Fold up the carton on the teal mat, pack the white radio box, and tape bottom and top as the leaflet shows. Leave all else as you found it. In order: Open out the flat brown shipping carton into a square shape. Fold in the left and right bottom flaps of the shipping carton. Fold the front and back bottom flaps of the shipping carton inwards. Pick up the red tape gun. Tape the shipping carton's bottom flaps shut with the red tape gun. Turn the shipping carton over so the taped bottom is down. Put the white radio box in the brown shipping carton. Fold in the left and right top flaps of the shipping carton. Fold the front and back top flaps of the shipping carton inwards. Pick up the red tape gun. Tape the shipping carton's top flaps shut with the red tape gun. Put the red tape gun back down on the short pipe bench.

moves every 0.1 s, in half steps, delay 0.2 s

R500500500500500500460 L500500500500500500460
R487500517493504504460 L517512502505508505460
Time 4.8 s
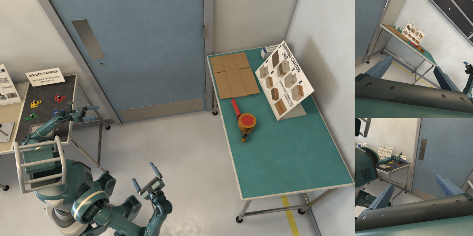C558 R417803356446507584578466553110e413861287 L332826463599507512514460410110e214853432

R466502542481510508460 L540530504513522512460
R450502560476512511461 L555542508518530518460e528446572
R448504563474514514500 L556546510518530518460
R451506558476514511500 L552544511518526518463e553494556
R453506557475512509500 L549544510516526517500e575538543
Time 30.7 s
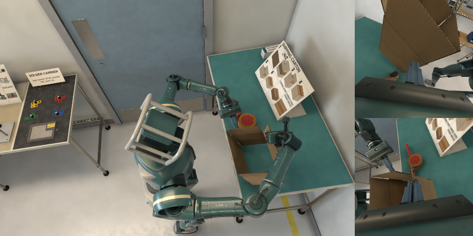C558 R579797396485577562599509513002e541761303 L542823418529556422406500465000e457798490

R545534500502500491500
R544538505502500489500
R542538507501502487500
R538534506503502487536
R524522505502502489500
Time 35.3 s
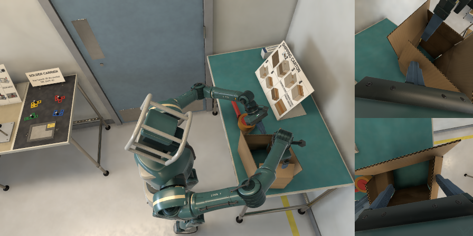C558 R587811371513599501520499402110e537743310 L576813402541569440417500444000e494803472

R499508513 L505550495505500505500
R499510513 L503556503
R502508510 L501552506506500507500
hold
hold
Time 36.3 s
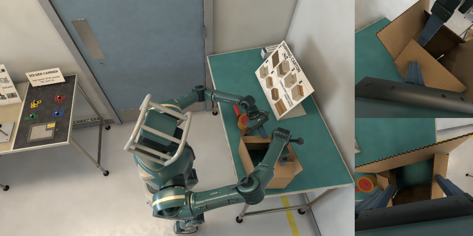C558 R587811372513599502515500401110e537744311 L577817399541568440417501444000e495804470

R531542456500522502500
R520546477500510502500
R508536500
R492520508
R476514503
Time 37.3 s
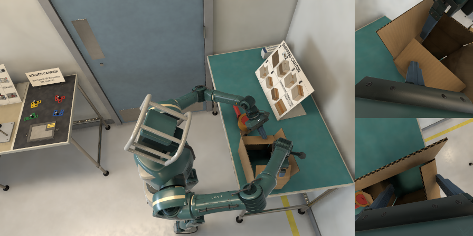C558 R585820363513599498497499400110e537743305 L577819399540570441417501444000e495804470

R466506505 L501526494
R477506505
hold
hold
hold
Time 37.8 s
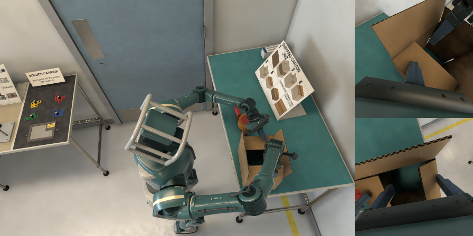C558 R579820362513599498497499400110e536740302 L577821398539571442417500444000e495805469

R497480503 L503510495
R495456503502498500500 L503512493
R496448519 L502512489
R495460534502498500500 L502512491
R499486543502498502500 L503512493
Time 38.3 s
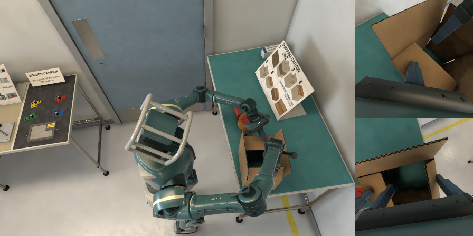C558 R578813364513599499498499400110e535737302 L577821397539571442417500444000e496805469

R501512543
R501532541500500502500
R502540536500500502500
R503544530501500504500
R501546524
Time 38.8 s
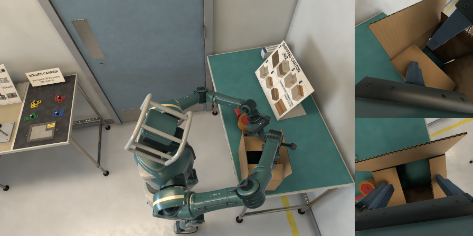C558 R578814373512599499499499400110e536741311 L577822396539571442417500444000e496805468

R500550518502500502500
R501550512502500502500
R501534506
R500516502
hold
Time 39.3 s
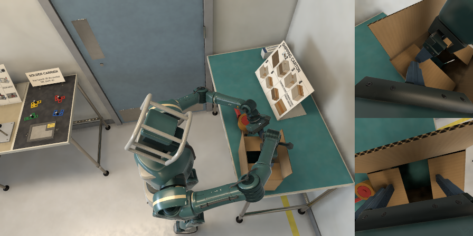C558 R578825377510600499499499400110e537747315 L577822396539572442417500444000e496805468

R500508500500502502500
hold
hold
L498460535
L490418568
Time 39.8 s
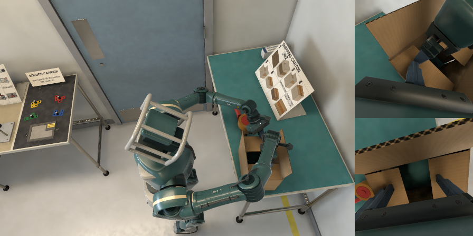C558 R578826377509600500499500400110e538748315 L577822396539571442417500444000e496805468

L474396575500502500500
L449406558500504500500
L420426526502506502500
L391446497502508502500
L378466477502508502500
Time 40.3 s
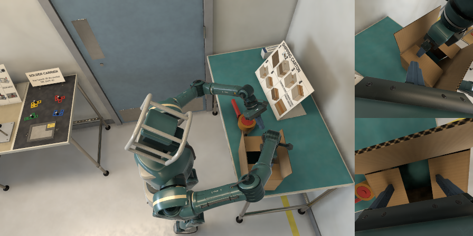C558 R578826377509600500499500400110e538748315 L569802410538572442416500445000e490795479

L383482468503508503500
L414516453503508503500
R502506500500500500500 L448548442
L478564437
L500560445
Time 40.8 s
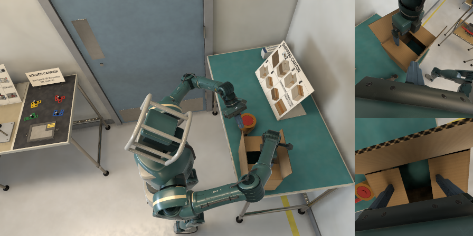C558 R578826377509600500499500400110e538748315 L541800401533574442413500451000e481794484

L523536464498498500500
L542512487498496498500
L553502497497494497500
L554506496495492497500
L554514494495490497500
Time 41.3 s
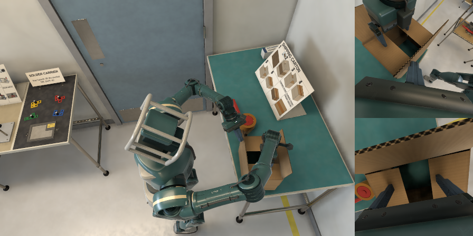C558 R578826378509600500499500400110e538748315 L546808393534573441414500450000e487800479

L552522495495488495500
L546530496495488495500
R494500499 L541540499495488495500
R490458500 L531550501493488497500
R485410499 L521552504495488497500
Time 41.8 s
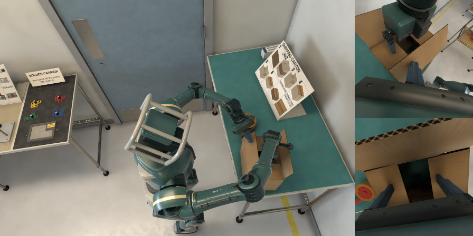C558 R578825377510599500498500400110e538747315 L558812391542569441418500442000e489804475

R487378499500498500500e477436489 L509538504498492498500
R491380498500494498500e475440489
R511410495502476491500e482458483
R531446493505458485500
R545474492508448480500
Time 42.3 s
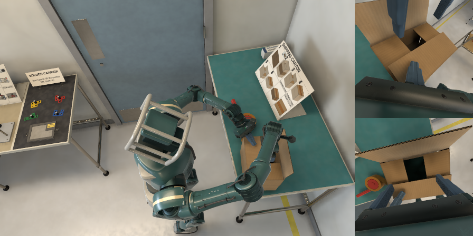C558 R576799377512599502506501400110e533734311 L562819391547566441422500437000e486808474

R546488494508446480500
R546494494508446480500
R546498494508448480500
R540516495508454480500
R530538496505462485500
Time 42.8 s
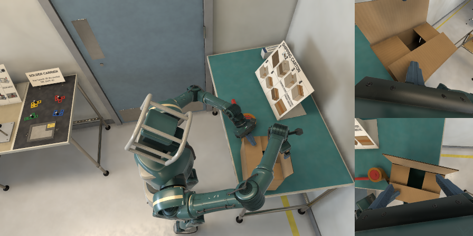C558 R587795375524596516549502413110e534737302 L562819391547566441422500437000e486808474

R514556499502476491500 L501508504
R498560500
R478540501503500497500
R461512500505500495500
R453504500509500494500
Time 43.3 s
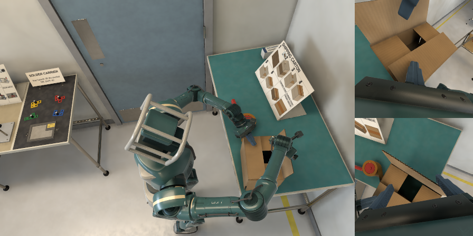C558 R591805375529592525568499427110e536743296 L562820391547566441422500437000e486808474

R452506498510500492500
R454512498512498489500
R459516499513498487500e485482470
R461524498513498487500
R465530499514498489500
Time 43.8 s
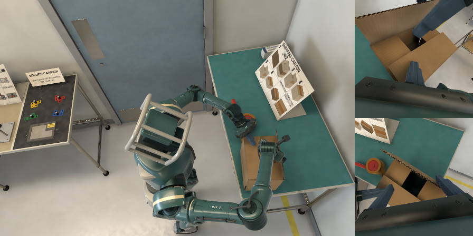C558 R578808375538586535569499428110e533738288 L562820391547566441422500437000e486808474

R467536499514498489500
R473542498514500489500
R479548498514500489500
R485548499514498491500
R492534500511498495500
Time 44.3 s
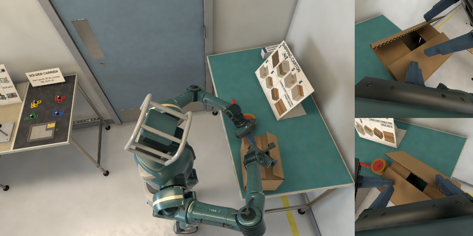C558 R570814374547576545571498430110e533742282 L562820391547566441422500437000e486808474

hold
R500508502500502502500
hold
hold
R506462499e487464499 L493456506
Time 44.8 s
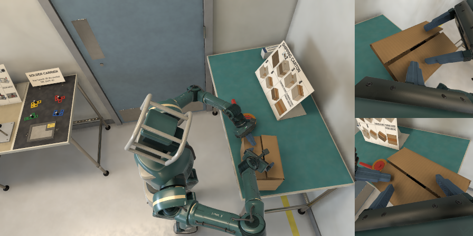C558 R568819374550571550572499430110e534747280 L562820391547566441422500437000e486808474

R508418500e472432496 L482406512500500502540
R508392500e464424494 L469392537502504500540
R506400501e466438493 L460416568504510501540
R506436501e478462495 L466458598511524504540e454460543
R502476502e492486500 L478498615514536507540
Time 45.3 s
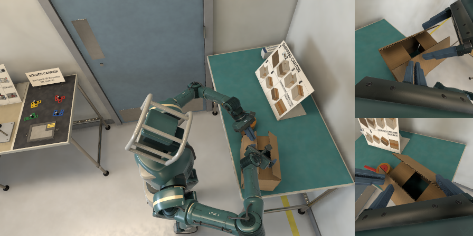C558 R570800374549572549571499430110e527733278 L556801399545567441420501440018e485798480

L487532618511536506533
L492554614507530505500
L493568608505522503500
L496574605502516502500
L498578601500512500500
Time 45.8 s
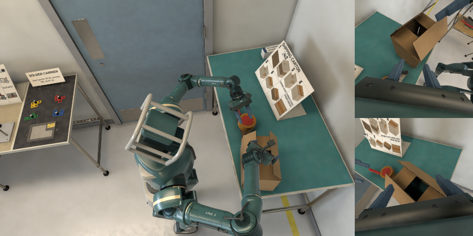C558 R570797374549572549571499430110e526732278 L553807426527574438408501462059e473795487

L497580599498510500500
L497580597498508500500
L499582597500508500500
L499582597500510500500
L499582597498510500500
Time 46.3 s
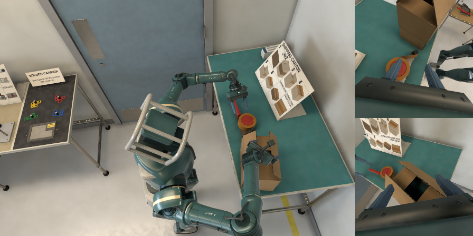C558 R570797374549572549571499430110e526732278 L553828453520573434404500471060e467797488

L498580595498508500500
L499576588500508500500
L498550556500506500500
L500520520
R500500500
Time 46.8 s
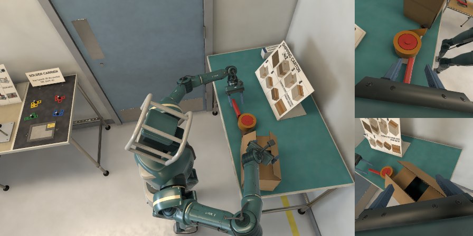C558 R570797374549572549571499430110e526732278 L552849478515571431402500479060e477801483

hold
hold
hold
L504526483500498500500
L507554466500496500500
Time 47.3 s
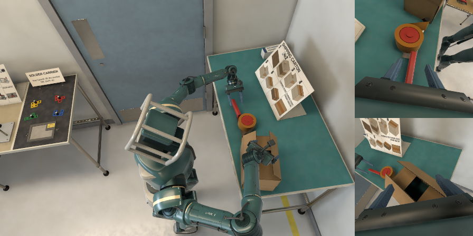C558 R570797374549572549571499430110e526732278 L552849478514571432402500480060e477801483

L508566461500496500500
L509558467
L508550472
L505540478
L501524487
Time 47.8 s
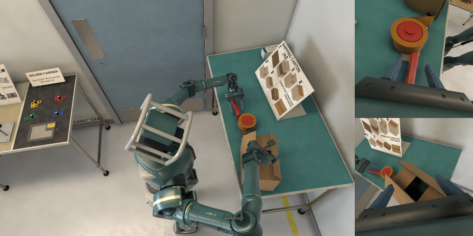C558 R570797374549572549571499430110e526732278 L554863469516571432403500477060e478808479

hold
hold
L500502500500500500460
L500502500500500500460
L500502500500500500460
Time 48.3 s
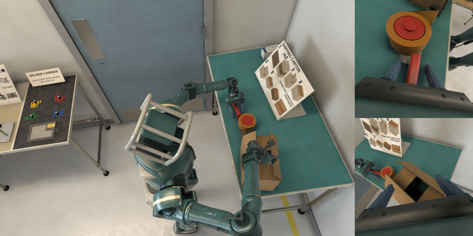C558 R570797374549572549571499430110e526732278 L555866468516572432403500477060e478809478

L500502498498500500460
L500500498498500500460
L500500498498500500467
hold
hold
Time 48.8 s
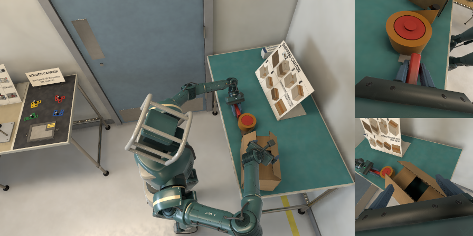C558 R570797374549572549571499430110e526732278 L555866468516572432403500477022e478809478

hold
hold
R504496548512480499500 L500462500
R505490597522460499500e530530532 L502422500500500498500
R503480618520452498500e532528554 L506394501501504494500
R503464616511452495500 L502388502500510490500
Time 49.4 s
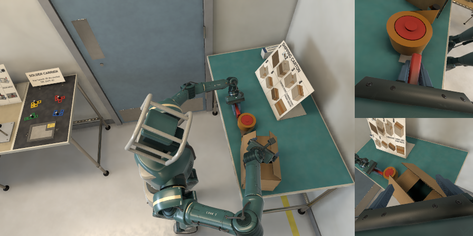C558 R571796384542568561580504440110e529735282 L555859468516573433403500477022e476806481

R504448610498456492500 L504378499504518483500
R502440594490464492500 L508372498507524476500
R496458558490478494500 L509368496510528471500
R496484521 L510366498510530471500
L509366496512530471500
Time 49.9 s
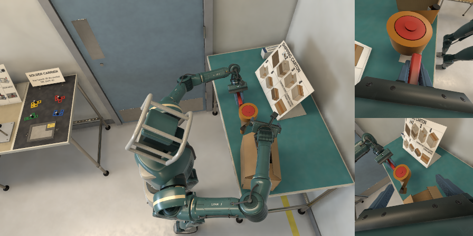C558 R572785410522568571596500471110e536742299 L556825468516575436402520498022e474796487

R502498498502500500500 L509364494512530469500
R500500500 L507368496510530469500
L509368496510530471500
L509368496512530471500e533428499
L509376494510528473500e520420500
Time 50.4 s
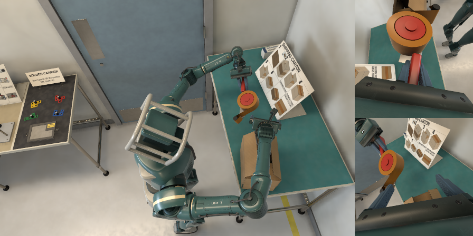C558 R572785410522567571596499471110e536742299 L558793467519578440412541526022e482784487

L504418499504518483500e508442500
Re500500502 L502468500500506492500e504480499
Le496502501
hold
L500498498496500501500
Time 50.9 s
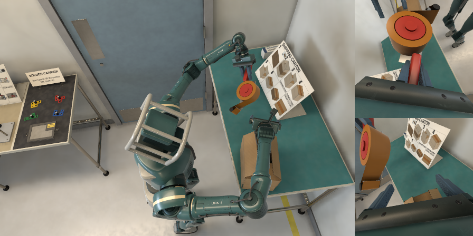C558 R572785410522567571596500471110e536742299 L559777467521579443423550540022e485773487

hold
hold
B500501499
B497504489
B493509472
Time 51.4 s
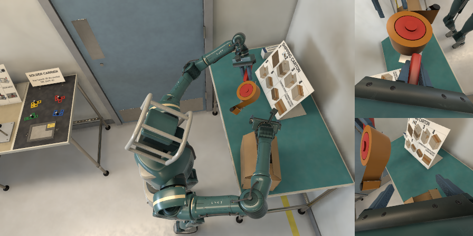C558 R572785409522567571596500471110e536742299 L560777466521579442423550540022e485773487

B488514455
B486518445
B485518445
L498496500496500501500 B488515454
B492509471
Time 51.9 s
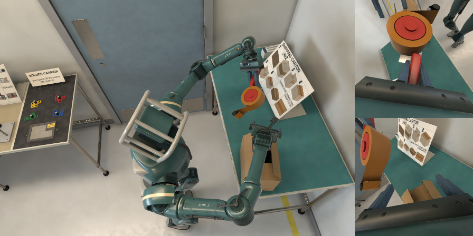C558 R572785396533567567590500456110e519742292 L568777454512579440430550552022e498773485

hold
hold
hold
L500498500
hold
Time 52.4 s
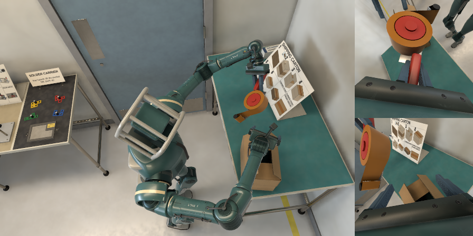C558 R571785391536567565588500452110e513742290 L570777449508579439433550555022e502773485

hold
R504552501500502500500 L504462460487510495500
R509602502500506500495 L508428423477518489500
R507614503 L513414401476522483500
R502594502502506498500 L515422400477520480500
R500562502505512495500 L515444419483516479500
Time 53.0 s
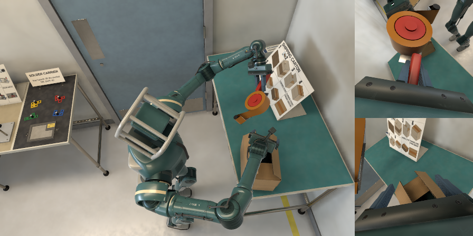C558 R572803392538567564586500449105e516747292 L572763434507569428445563555022e508771479

R500536502509516494500e500494510 L513466440489510480500
R498524502511518494500e505522497 L514476450492508481500
R500526502511520494493 L515476448494508483500
R503534497511520494500 L523478427496508472500
R505544495510520492500 L534480404497510460500
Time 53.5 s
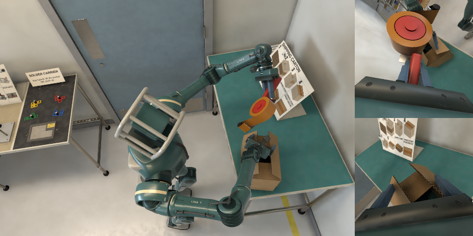C558 R572812393549560563579499439101e517752293 L576755419511563423461574555022e514770472

R502554491508518492500 L542486393501510449500
R504556489507516494500 L544494392505508446500
R501542494503512497500 L543500388506504445500
R496528499 L541504380508496443500
R498516500494504499504 L527510381513492446500
